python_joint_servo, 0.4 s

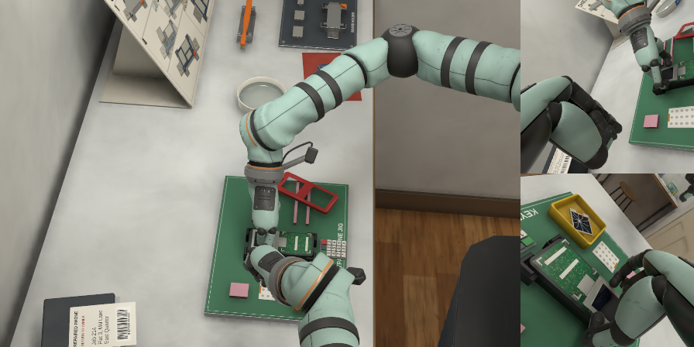R joints 76 44 -67 83 126 -70 -35, 517 -52 32, 0 0 -100, -14 99 0, 23, tips 14 14 90, 14 63 91, 5 38 53. L joints 90 73 -80 127 65 -49 68, 489 104 143, 16 -13 -98, -76 62 -21, 0, tips 18 -37 68, 15 -38 104, 5 -37 63. Torso joints 206. Base. Camera 342 795 1185, 14 -65 -75, -97 -23 1
right.servo_j([1.328, 0.764, -1.173, 1.448, 2.205, -1.225, -0.602])
right.gripper.move(0.023)
right.move_thumb(0.014, 0.014, 0.090)
right.move_index(0.014, 0.063, 0.091)
right.move_middle(0.005, 0.038, 0.053)
left.servo_j([1.571, 1.277, -1.403, 2.219, 1.140, -0.850, 1.184])
left.gripper.move(0.000)
left.move_thumb(0.018, -0.037, 0.068)
left.move_index(0.015, -0.038, 0.104)
left.move_middle(0.005, -0.037, 0.063)
torso.move(0.206)
base.move(0.000, 0.000, 0.000)

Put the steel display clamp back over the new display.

right.servo_j([1.329, 0.767, -1.173, 1.454, 2.206, -1.227, -0.596])
right.gripper.move(0.025)
right.move_thumb(0.013, 0.013, 0.090)
right.move_index(0.014, 0.064, 0.091)
left.servo_j([1.573, 1.279, -1.402, 2.223, 1.141, -0.852, 1.186])
left.move_index(0.015, -0.040, 0.104)
